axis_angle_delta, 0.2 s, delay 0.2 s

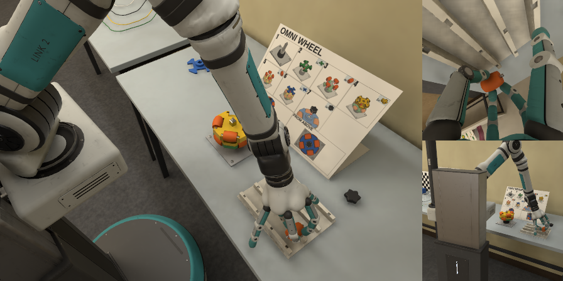R 382 -421 67, -6 -50 -86, -19 -85 50, 29, tips 0 -23 146, 99 -32 140, 13 18 146, -13 19 146, -101 -33 139. Base. Camera 91 -487 711, 40 49 -77, 73 -68 -5

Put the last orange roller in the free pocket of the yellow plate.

position: 4.1 8.7 5.1; rotation: 0.01 0.14 -0.99 10.6; gripper: 1.5; thumb: 0.0 0.8 -0.4; index: -0.6 0.1 0.3; middle: -0.4 -0.5 -0.3; ring: 0.3 -0.5 -0.3; little: 0.8 0.3 0.5
base: 0.0 0.0 0.0
